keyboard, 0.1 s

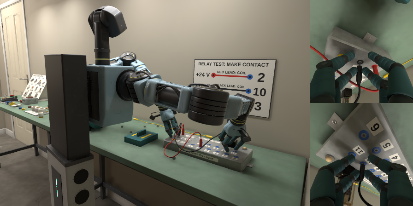R 332 343 844, 1 91 41, -97 10 -21, 24, tips 19 -20 131, 19 20 131, -19 12 132, -19 -11 133. L 106 346 1016, 38 92 1, 14 -7 99, 24, tips 19 20 131, 19 -20 131, -19 -16 131, -19 9 131. Base. Camera 413, 0 19 98, 100 -2 0

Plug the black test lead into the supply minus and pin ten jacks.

L> x1
